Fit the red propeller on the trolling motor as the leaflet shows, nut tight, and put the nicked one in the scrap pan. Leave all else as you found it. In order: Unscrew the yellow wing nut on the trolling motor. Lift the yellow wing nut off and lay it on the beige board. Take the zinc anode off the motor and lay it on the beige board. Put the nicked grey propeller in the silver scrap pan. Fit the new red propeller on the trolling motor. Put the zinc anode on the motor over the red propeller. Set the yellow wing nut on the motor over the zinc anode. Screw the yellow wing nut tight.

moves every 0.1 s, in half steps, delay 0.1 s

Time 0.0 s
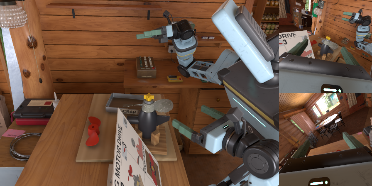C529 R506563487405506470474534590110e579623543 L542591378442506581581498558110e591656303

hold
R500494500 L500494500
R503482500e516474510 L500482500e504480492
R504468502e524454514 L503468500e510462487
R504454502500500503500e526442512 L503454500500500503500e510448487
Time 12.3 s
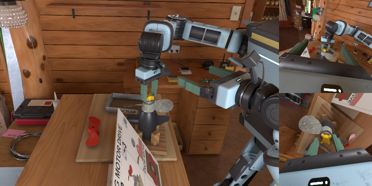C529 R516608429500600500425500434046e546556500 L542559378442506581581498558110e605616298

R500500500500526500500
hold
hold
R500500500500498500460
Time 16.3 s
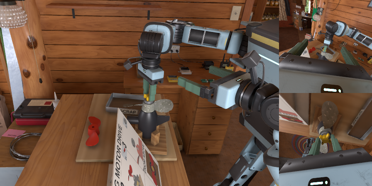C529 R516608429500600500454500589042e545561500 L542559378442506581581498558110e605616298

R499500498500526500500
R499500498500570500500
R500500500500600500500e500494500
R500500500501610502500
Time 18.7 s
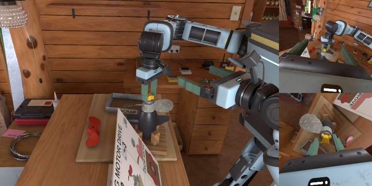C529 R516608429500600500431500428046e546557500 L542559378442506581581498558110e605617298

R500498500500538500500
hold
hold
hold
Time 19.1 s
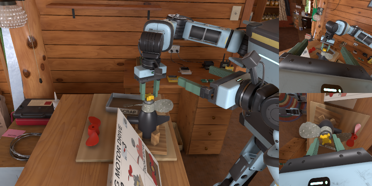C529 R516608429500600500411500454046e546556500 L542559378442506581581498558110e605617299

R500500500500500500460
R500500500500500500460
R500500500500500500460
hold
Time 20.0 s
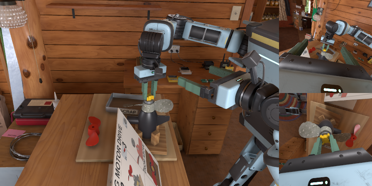C529 R515608429500600500415500448027e546556500 L542559378442506581581498558110e605616298

R501500502500390500500e499502498
R501500502500388500500
R501500502502388499500
R501500502502388499500e499504498
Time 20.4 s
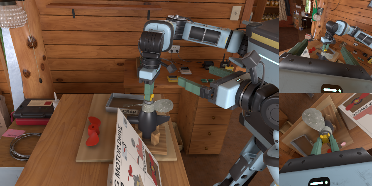C529 R515608429500600500475500403027e546557500 L542559378442506581581498558110e605617298

R501500502502388499500
R501500502502388499500
R501500502502386499500e499502498
R501500502502386499500
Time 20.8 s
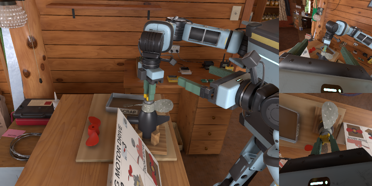C529 R515608429500600500555500416027e546559500 L542559378442506581581498558110e605617298

R501500502502388499500
R501500502502388499500e499502498
R501500502502388499500
R501500502502388499500
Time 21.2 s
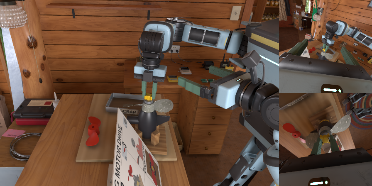C529 R515608429500600500599500485027e545559500 L542559378442506581581498558110e605617298

R501500502502388499500e500502497
R501500502502388499500
R501500502502388499500
R501500502502388499500
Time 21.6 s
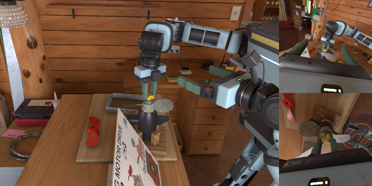C529 R515608429500600499578501562027e545560500 L542559378442506581581498558110e605616298

R501500502502388499500e499500498
R501500502502388499500
R501500502502388499500
R501500502502404499500e499500498
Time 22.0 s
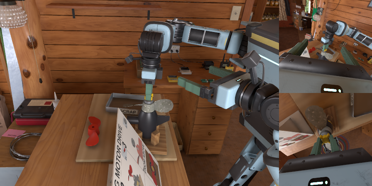C529 R515608429500600499507501600027e545561500 L542559378442506581581498558110e605617298

R501500502500432500500
R501500502500462500519
hold
R500500500
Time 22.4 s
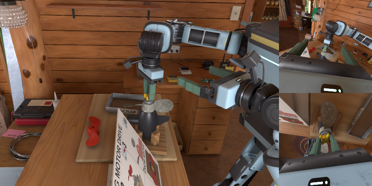C529 R516608429500600499455501589037e545561500 L542559378442506581581498558110e605617298

hold
R499500498501524502500
R500500500501568502500
R500500500500600500500e502494499
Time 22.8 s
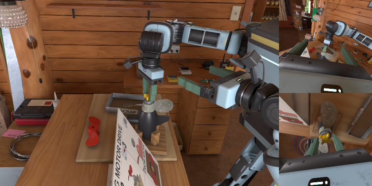C529 R515608429500600500460500592046e545561500 L542559378442506581581498558110e605617298

R500500500500612500500
R500500500500612500500
R500504500500612500500e500496500
R500500500500612500500
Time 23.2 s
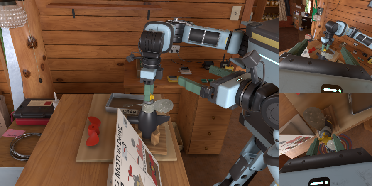C529 R516608429500600500536500593046e545561500 L542559378442506581581498558110e605617299

R500498500500612500500
R500500500500612500500e500494500
R500500500500612500500
R500498500501612502500
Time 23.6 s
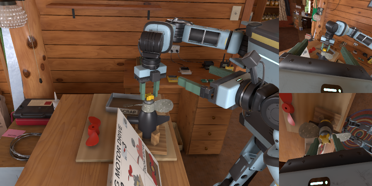C529 R516608429500600500593500536046e545560500 L542559378442506581581498558110e605617298

R500500500500612500500
R500500500500612500500e500492500
R500500500500612500500
R500500500500612500500
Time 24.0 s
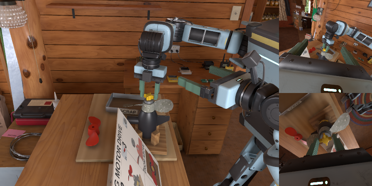C529 R516608429500600500589500455046e545559500 L542559378442506581581498558110e605617298

R500500500500612500500e502492499
R500500500500612500500
R500498500500612500500
R500502500500612500500
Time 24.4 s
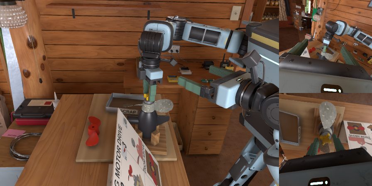C529 R516608429500600500527500404046e546557500 L542559378442506581581498558110e605616298

R500500500501612502500e500490500
R500500500501612502500
R500500500500612500500
R500498500500596500500
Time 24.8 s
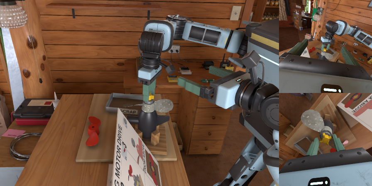C529 R516608429500600500447500415046e546556500 L542559378442506581581498558110e605617298

R500500500500566500500e501492502
R500500500498536501500
R500500500500514500500
hold
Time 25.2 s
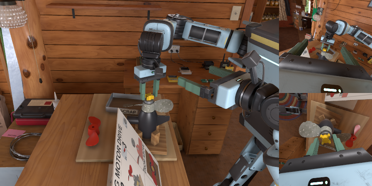C529 R516608429500600500412500453046e546555500 L542559378442506581581498558110e605617298

R500500500500500500500
R500500500500500500460
R500500500500500500460
R500500500500500500460
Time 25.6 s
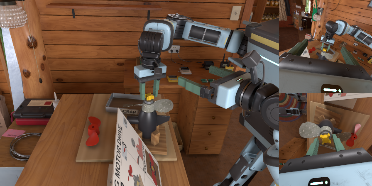C529 R516608429500600500411500454045e546555500 L542559378442506581581498558110e605617298

R500500500500500500470
hold
hold
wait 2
R501500502500454500500
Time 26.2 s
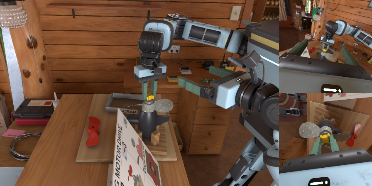C529 R515608429500600500411500455027e546555500 L542559378442506581581498558110e605617298

R501500502500406500500
R501500502500388500500e500504500
R501500502500388500500
R501500502500388500500
